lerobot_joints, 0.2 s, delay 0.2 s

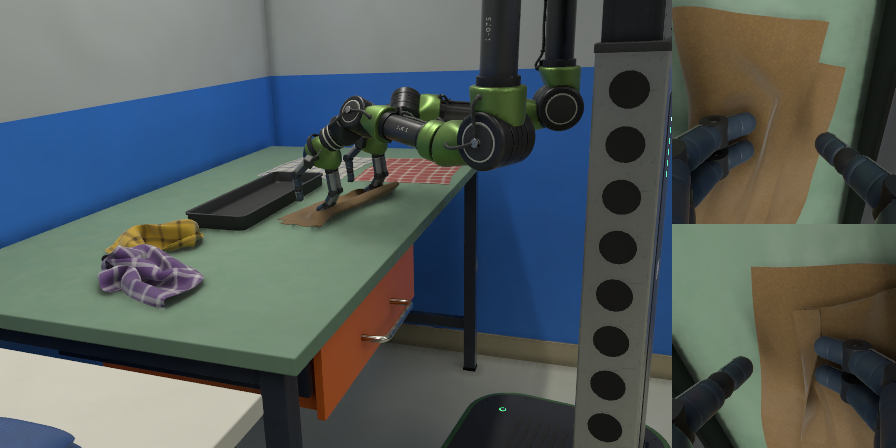R joints -24 -8 106 -36 -50 -136, 519 -109 834, 31 -4 -95, -94 15 -31, 45, tips 0 -32 145, 12 30 146, -12 30 146. L joints -21 -7 105 -27 -46 -148, 533 106 837, 30 1 -95, 95 3 30, 44, tips 0 32 146, 12 -29 146, -12 -29 147. Torso joints 648. Base. Camera -250 1322 1204, 49 -82 -28, -87 -50 -5
{"right_j1.pos": -23.6, "right_j2.pos": -7.8, "right_j3.pos": 105.8, "right_j4.pos": -36.2, "right_j5.pos": -50.4, "right_j6.pos": -136.3, "right_grip.pos": 36, "right_thumb_x.pos": 0.0, "right_thumb_y.pos": -31.9, "right_thumb_z.pos": 145.4, "right_index_x.pos": 11.5, "right_index_y.pos": 30.3, "right_index_z.pos": 146.3, "right_middle_x.pos": -11.5, "right_middle_y.pos": 30.1, "right_middle_z.pos": 146.3, "left_j1.pos": -20.6, "left_j2.pos": -6.6, "left_j3.pos": 105.5, "left_j4.pos": -26.5, "left_j5.pos": -46.3, "left_j6.pos": -148.3, "left_grip.pos": 35, "left_thumb_x.pos": 0.0, "left_thumb_y.pos": 31.9, "left_thumb_z.pos": 145.6, "left_index_x.pos": 11.5, "left_index_y.pos": -28.7, "left_index_z.pos": 146.3, "left_middle_x.pos": -11.5, "left_middle_y.pos": -29.5, "left_middle_z.pos": 146.7, "t1.pos": 648.3, "forward.pos": 0.0, "left.pos": 0.0, "turn_left.pos": 0.0}

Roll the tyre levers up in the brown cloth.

{"right_j1.pos": -21.3, "right_j2.pos": -6.4, "right_j3.pos": 103.5, "right_j4.pos": -34.9, "right_j5.pos": -48.3, "right_j6.pos": -138.1, "right_grip.pos": 36, "right_thumb_x.pos": 0.0, "right_thumb_y.pos": -31.9, "right_thumb_z.pos": 145.4, "right_index_x.pos": 11.5, "right_index_y.pos": 30.8, "right_index_z.pos": 146.9, "right_middle_x.pos": -11.5, "right_middle_y.pos": 30.4, "right_middle_z.pos": 146.7, "left_j1.pos": -18.3, "left_j2.pos": -5.2, "left_j3.pos": 102.3, "left_j4.pos": -25.1, "left_j5.pos": -43.5, "left_j6.pos": -150.3, "left_grip.pos": 39, "left_thumb_x.pos": 0.0, "left_thumb_y.pos": 32.0, "left_thumb_z.pos": 145.6, "left_index_x.pos": 11.5, "left_index_y.pos": -33.7, "left_index_z.pos": 147.8, "left_middle_x.pos": -11.5, "left_middle_y.pos": -33.4, "left_middle_z.pos": 147.3, "t1.pos": 647.8, "forward.pos": 0.0, "left.pos": 0.0, "turn_left.pos": 0.0}
